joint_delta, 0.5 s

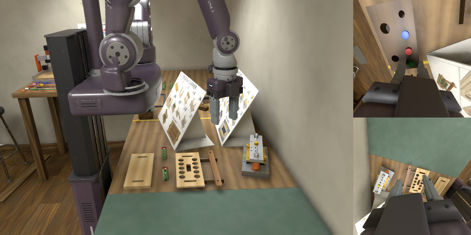R joints 2 7 34 117 0 22 61, 347 -197 1161, 1 0 -100, -89 -46 0, 55. L joints 93 53 45 75 1 8 -24, 41 539 921, 0 -1 -100, 94 -33 0, 32. Torso joints 945. Base. Camera 210 -966 1488, -1 92 -39, 100 -1 -3

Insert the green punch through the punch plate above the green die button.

R501500500500500500499500 L501488502510508498494475 B500500500
